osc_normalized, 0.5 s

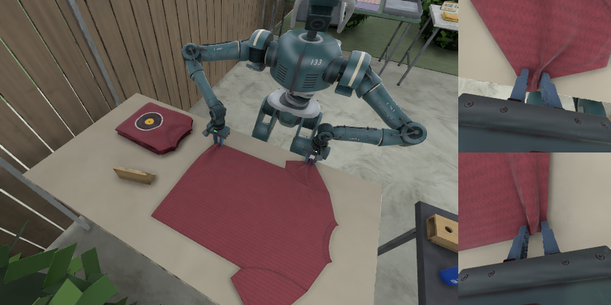R 372 -261 814, 0 0 -100, -1 -100 0, 23. L 263 202 814, 0 0 -100, -1 -100 0, 23. Base. Camera 1038 135 1661, -57 -29 -77, -47 88 2

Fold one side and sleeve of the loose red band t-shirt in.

[0.004, 0.030, 0.006, -0.005, -0.004, 0.001, 0.83, 0.002, -0.008, 0.005, 0.007, 0.010, -0.004, 0.82, 0.000, 0.000, 0.000]
